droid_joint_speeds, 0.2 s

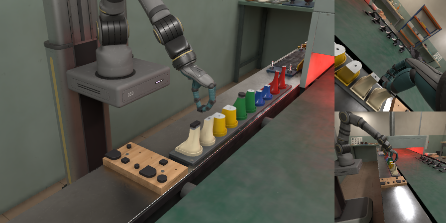R joints 35 19 16 110 24 18 -41, 521 -119 888, 0 1 -100, 100 -1 0, 8, tips 13 28 104, 20 49 106, 7 48 106. Torso joints 483. Base. Camera 966 -828 1277, -56 70 -44, 78 62 0

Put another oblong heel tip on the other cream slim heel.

[-0.26, 0.09, -0.10, -0.01, -0.14, -0.13, 0.26, 1.00, 0.000, 0.000, 0.000, 0.000, 0.000, 0.000, 0.000, 0.000, 0.000, 0.000, 0.000, 0.000, 0.00]
